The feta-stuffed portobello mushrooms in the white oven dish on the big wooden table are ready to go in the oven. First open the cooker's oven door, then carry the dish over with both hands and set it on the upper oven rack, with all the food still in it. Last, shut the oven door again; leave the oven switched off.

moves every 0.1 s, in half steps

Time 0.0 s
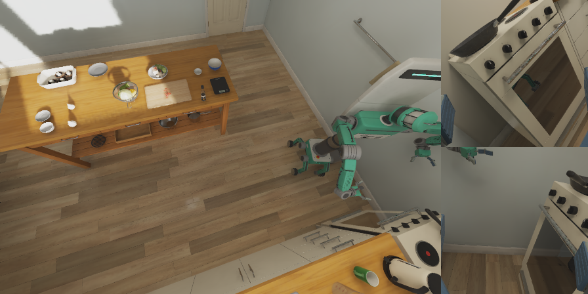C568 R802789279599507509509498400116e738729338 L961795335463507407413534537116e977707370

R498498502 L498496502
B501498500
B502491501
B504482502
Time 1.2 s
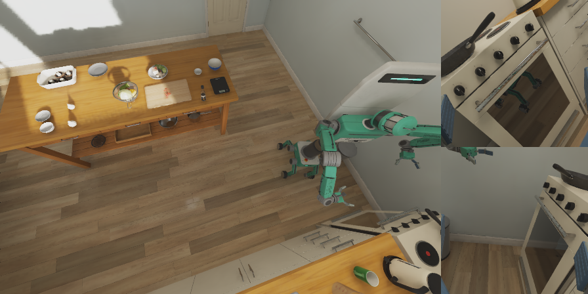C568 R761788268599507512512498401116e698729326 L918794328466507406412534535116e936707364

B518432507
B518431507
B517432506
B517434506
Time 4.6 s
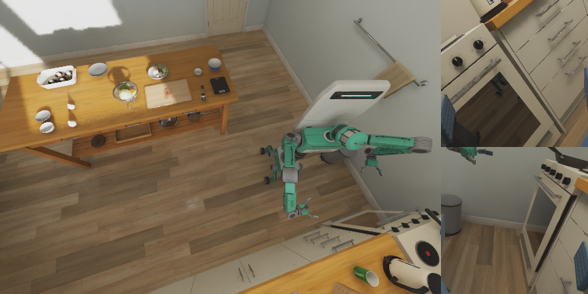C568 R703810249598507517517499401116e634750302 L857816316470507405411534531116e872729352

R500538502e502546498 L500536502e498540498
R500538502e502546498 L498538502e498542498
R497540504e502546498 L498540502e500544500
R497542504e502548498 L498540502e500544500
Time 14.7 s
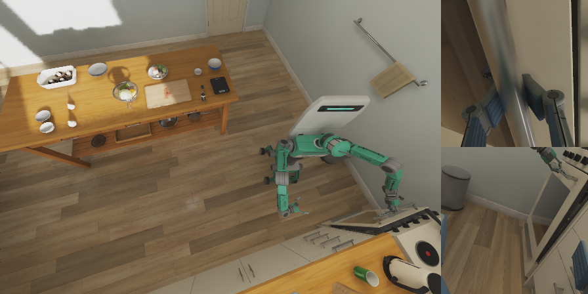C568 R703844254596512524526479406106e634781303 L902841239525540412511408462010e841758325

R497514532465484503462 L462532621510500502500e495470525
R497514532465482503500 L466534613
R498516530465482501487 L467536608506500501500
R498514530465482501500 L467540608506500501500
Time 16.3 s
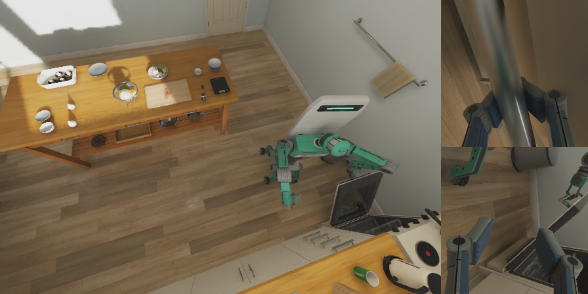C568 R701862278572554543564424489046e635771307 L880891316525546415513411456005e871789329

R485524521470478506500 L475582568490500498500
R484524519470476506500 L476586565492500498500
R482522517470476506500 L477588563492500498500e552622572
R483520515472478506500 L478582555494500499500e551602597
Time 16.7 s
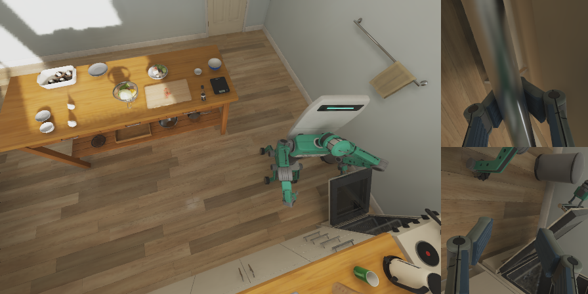C568 R698868282563566541566427516046e635768309 L876910329526537411510407464004e885817342

R485518513476480505500 L480574547496500499500e539586596
R483516511476482505500 L484570539496500499500e512584558
R482518508476482505500 L484574539496500499500
R482518508476480507500 L484580538496502499500
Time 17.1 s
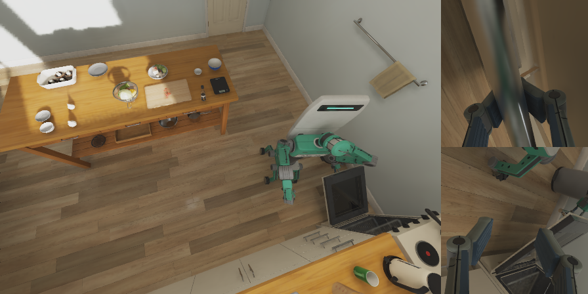C568 R695872284554576536565435538046e635766310 L874927337527531409509405470004e888837354

R480518506474478509500 L484592538498502500500e467604513
R478516506472478508500 L484600536498502500500e461604522
R476514505472476508500 L485604534e449604518
R477516503471476510500 L486606530500502500500e439602516
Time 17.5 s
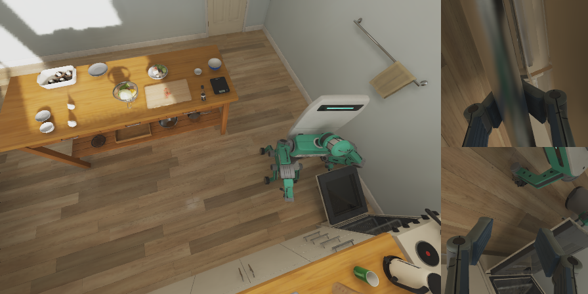C568 R690876285544585528561448560046e637763312 L872948343527527408508404474003e879859357

R475514501471476510500 L488606526500500500500e435600525
R476510499471476510500 L489608522498500500500e431596535
R477508495471476510500 L490606516e427590544
R477506495473476513500 L491602512500500500500
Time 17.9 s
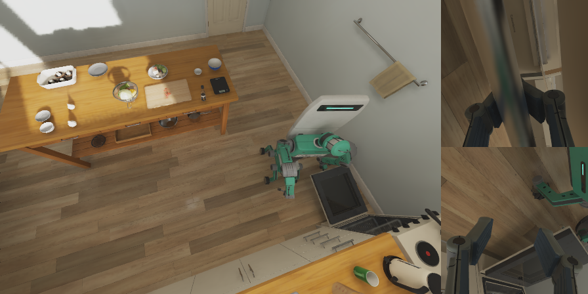C568 R686879284534593516552467579046e640759314 L871972346527525407507403476001e864880364

R475506493473476513500 L494588509500500500500
R475504491473476513500 L494570507
R475500491473476513500 L494538507
R477498491471476512500 L494512509
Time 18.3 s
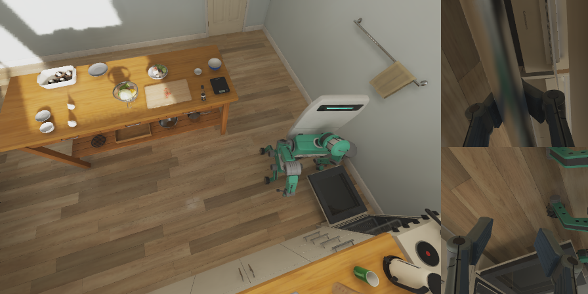C568 R681881282523597502538489592046e645754316 L871986346527524407507403477001e851892374

R478494487471476512500
R478494487473478513500 L494500509
R479490485472478515500 L494500509500500500500
R479488485472478515500
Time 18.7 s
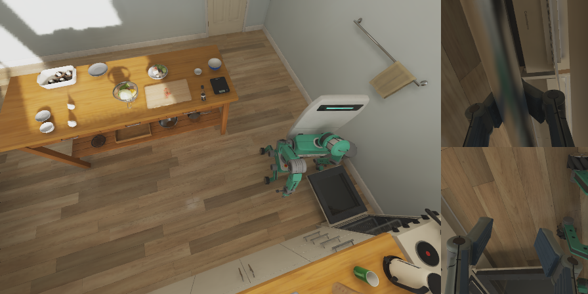C568 R676880279515598485522511597047e652750319 L871987346527524407507403477001e850892374

R481484486472478515500
R483482484472478515500
R485478483472478515500
R485478485472478515500
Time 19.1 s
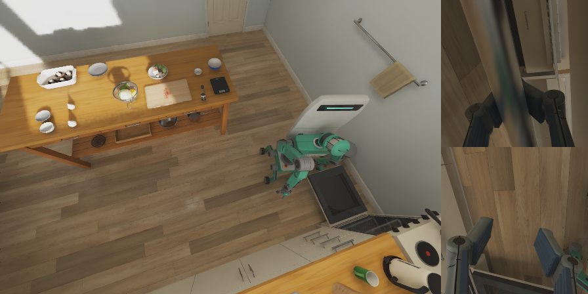C568 R673876275508594468504532595046e663746322 L871987346527524407507403477001e850892374

R486480487475480513500
R488482487479484512500
R493488492488492508500
hold
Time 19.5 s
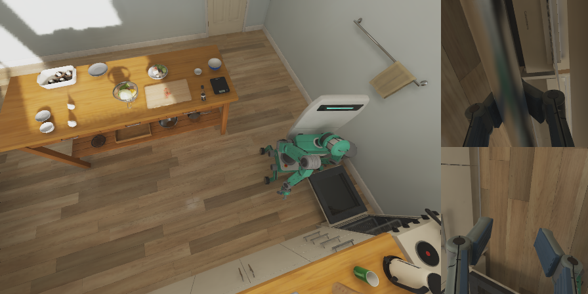C568 R671873273505589455490545589046e673745324 L871987346527524407507403477001e850892374

R498498502
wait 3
R498498502
hold
R498496502
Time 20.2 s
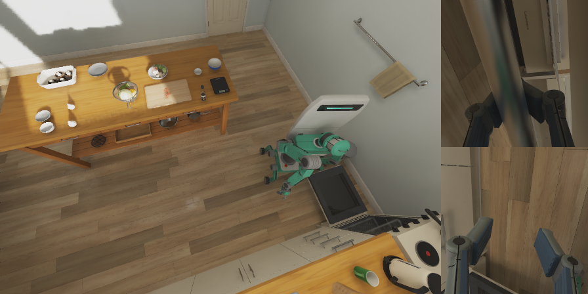C568 R671873273505589455490545589046e674745324 L871987346527524407507403477001e850892374

R498496502
hold
hold
L494498509500500500529
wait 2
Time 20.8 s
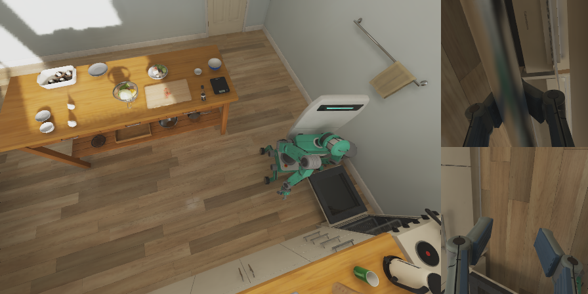C568 R670873273505589455490545589046e673745325 L871987346527524407507403477003e850892374

hold
hold
L498496498500500500500
L494494517
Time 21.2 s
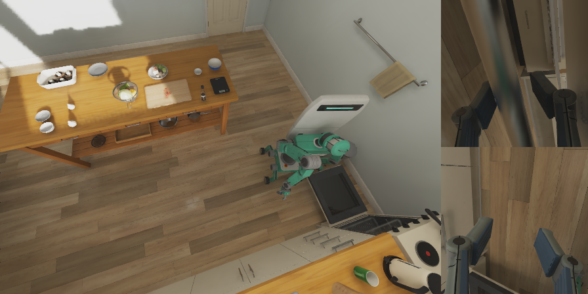C568 R670873273505589455490545589046e673745325 L870987347527524407507403477035e850892375

L485492550
L477488583502500500504
L471486600
R498498502 L472476596508500502507e515494526
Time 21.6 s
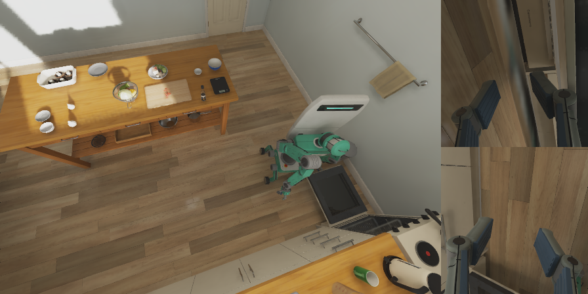C568 R670873273505589455490545589046e673745325 L866986362527526407507403475035e850893380

L475464579518500504500e542474493
L487448550523500507509e565454461
L492442527529500508500
L496438509531500509500
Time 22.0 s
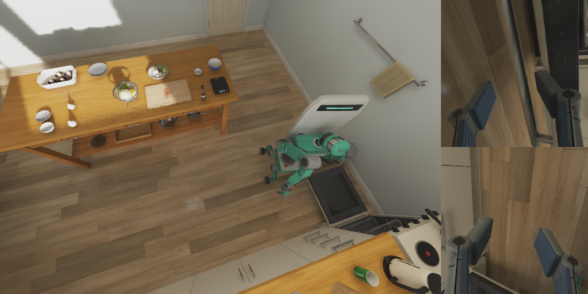C568 R670873273505589455490545589046e673745325 L862977374526542413512409460044e861885374

L498434498531502510500
L502426480531502510500
L507418457531500509500e576382438
L509414438529500508503
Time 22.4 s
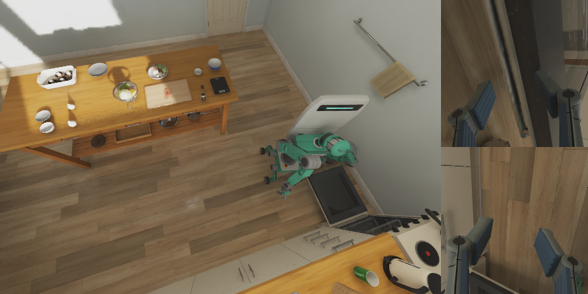C568 R670873273505589455490545589046e673745325 L863962370523563425517422440044e876865360

L510412431525500507500e576348477
L510418424515502507500e562358497
L507428416504502503500e542386505
L509440406494500499503e523416497
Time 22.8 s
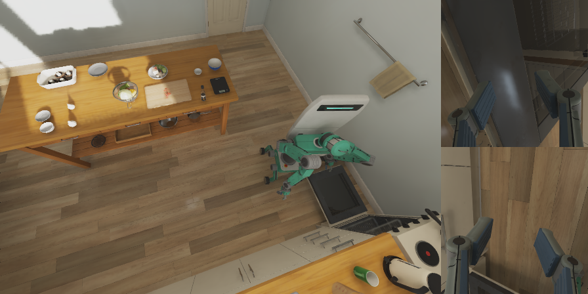C568 R670873273505589455490545589046e673745325 L865946355519572434520431430044e889837358

L512444402490500498503e512432492
L512444402488500498503e509436494
L510444402489500496503e504444491
L510446402489500496500e501450488
